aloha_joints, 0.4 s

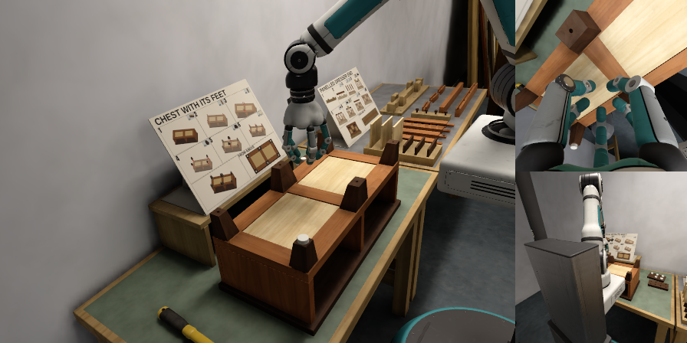R joints -32 18 109 1 53 -147, 475 268 1039, -1 1 -100, -100 1 1, 39, tips 0 -27 146, 26 -8 146, 17 22 146, -16 22 146, -26 -9 146. Torso joints 714. Base. Camera -42 982 1457, 62 -64 -46, -75 -65 -11
[-0.567, 0.316, 1.903, 0.012, 0.923, -2.574, 0.25, 0.000, -0.027, 0.146, 0.026, -0.008, 0.146, 0.017, 0.022, 0.146, -0.016, 0.022, 0.146, -0.026, -0.009, 0.146, 0.714, 0.000, 0.000, 0.000]

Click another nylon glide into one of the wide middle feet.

[-0.339, 0.359, 1.850, -0.003, 0.938, -2.610, 0.25, 0.000, -0.027, 0.146, 0.026, -0.008, 0.146, 0.016, 0.021, 0.146, -0.016, 0.023, 0.146, -0.027, -0.009, 0.146, 0.714, 0.000, 0.000, 0.000]
